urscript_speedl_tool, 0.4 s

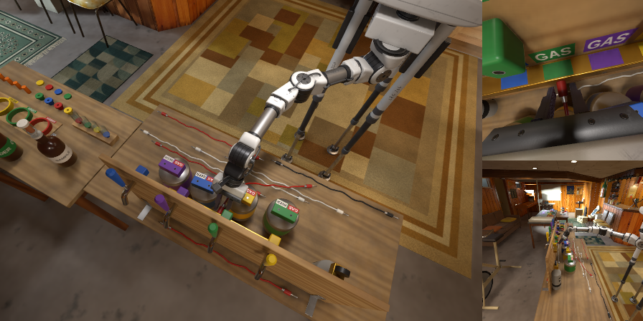R -25 819 245, -26 83 -50, -89 -1 45, 28. Base. Camera 1085, 5 88 47, 100 -5 0

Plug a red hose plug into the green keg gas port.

speedl(in_tool([0.007, 0.000, -0.077, -0.01, 0.01, -0.01]), a=5)
rq_move(190)
set_base([0.000, 0.000, 0.000])
